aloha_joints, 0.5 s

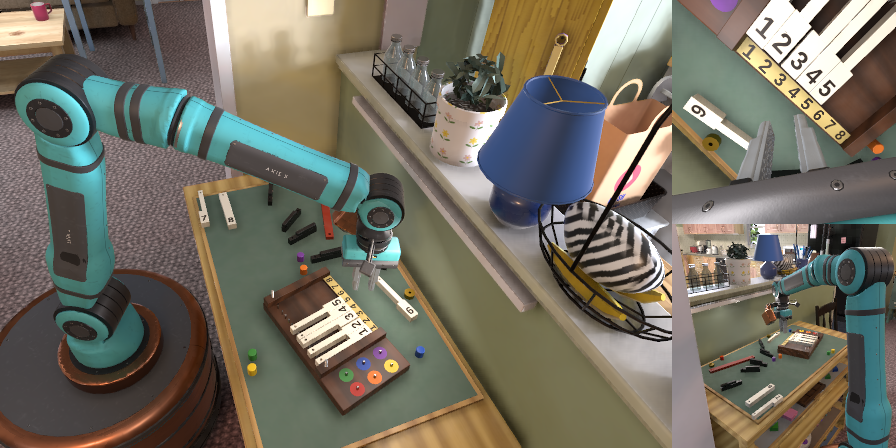R joints -13 9 102 -2 72 -97, 702 138 89, -4 -5 -100, -94 -34 5, 23. Camera 805 -502 863, -19 70 -68, 95 31 5
[-0.225, 0.149, 1.779, -0.039, 1.256, -1.686, 0.21]

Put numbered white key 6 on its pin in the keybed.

[-0.262, 0.217, 1.708, -0.008, 1.225, -2.096, 0.21]
